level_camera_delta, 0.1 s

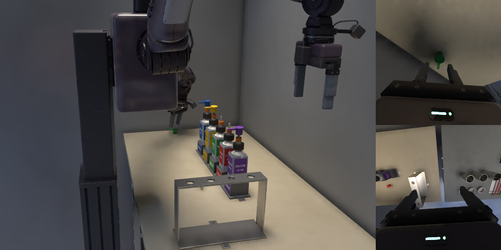R 280 184 815, 0 100 0, 23 0 -97, 110. L -68 578 1903, -21 97 16, -60 0 -80, 46. Base. Camera 634, 0 29 96, 100 -1 0

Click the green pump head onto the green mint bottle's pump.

R500500500 L501502498500501500500 B500500500
